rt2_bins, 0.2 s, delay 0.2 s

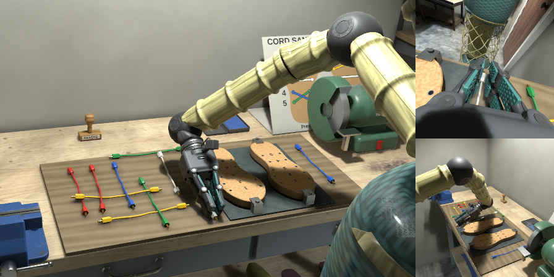R 662 -150 889, -87 26 -43, 28 96 0, 13. Camera -191 627 1652, 67 -58 -46, -62 -78 8

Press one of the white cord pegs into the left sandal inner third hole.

0 128 122 152 125 118 113 255
